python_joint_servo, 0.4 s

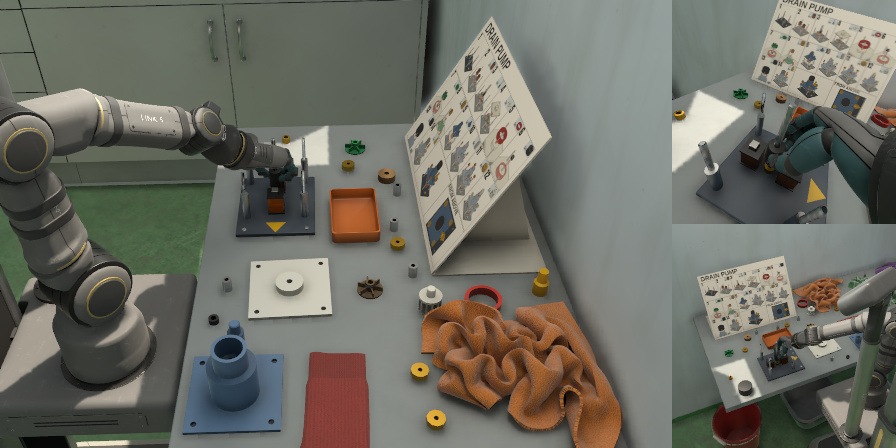R joints -47 -16 4 137 -38 18 93, 319 298 71, 0 50 -87, 100 0 0, 16, tips 13 26 104, 18 56 105, 3 53 105. Torso joints 375. Base. Camera 410 -754 809, 1 77 -63, 100 -3 -1
arm.servo_j([-0.817, -0.278, 0.067, 2.383, -0.665, 0.319, 1.623])
arm.gripper.move(0.016)
arm.move_thumb(0.013, 0.026, 0.104)
arm.move_index(0.018, 0.056, 0.105)
arm.move_middle(0.003, 0.053, 0.105)
torso.move(0.375)
base.move(0.000, 0.000, 0.000)

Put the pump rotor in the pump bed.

arm.servo_j([-0.802, -0.266, 0.088, 2.378, -0.691, 0.327, 1.643])
arm.gripper.move(0.002)
arm.move_thumb(0.013, 0.034, 0.102)
arm.move_index(0.017, 0.049, 0.103)
arm.move_middle(0.003, 0.052, 0.104)
